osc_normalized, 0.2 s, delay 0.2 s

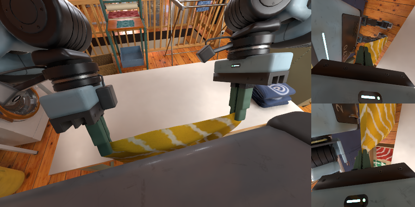R 253 -228 1092, -62 8 -78, 78 10 -61, 2. L 254 64 1087, -61 -5 -79, 79 1 -61, 2. Base. Head -14 55. Camera 180 -17 1310, 55 -14 -82, -24 -97 0

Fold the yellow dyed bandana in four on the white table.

[0.000, 0.000, 0.000, 0.000, 0.000, 0.000, 1.00, 0.000, 0.000, 0.000, 0.000, 0.000, 0.000, 1.00, 0.000, 0.000, 0.000, 0.000, 0.000]
